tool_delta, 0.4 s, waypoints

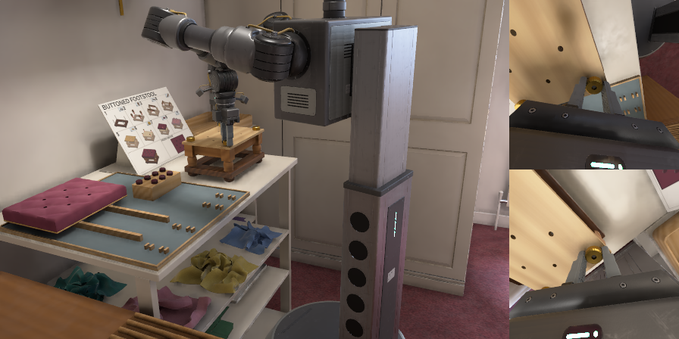R -144 427 1794, 0 100 0, -54 0 84, 29. L -108 426 1524, 0 100 0, 50 0 -87, 29. Base. Camera 575, -1 33 94, 100 3 0

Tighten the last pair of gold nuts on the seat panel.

R501501499500499604492 L500501499500500604494
